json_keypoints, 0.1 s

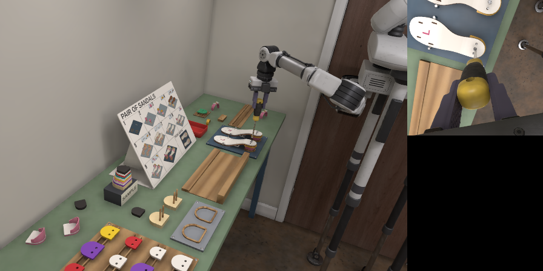R 601 157 230, 0 0 -100, -87 -50 0, 31. Base. Camera 373 1486 761, 29 -83 -47, -92 -38 11
{"arm": {"points": [601.4, 156.7, 350.4, 623.5, 169.4, 230.4, 579.4, 143.9, 230.4]}, "base": [0.0, 0.0, 0.000]}

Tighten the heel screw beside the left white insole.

{"arm": {"points": [601.5, 157.2, 350.5, 611.4, 174.3, 230.4, 590.3, 138.4, 230.7]}}
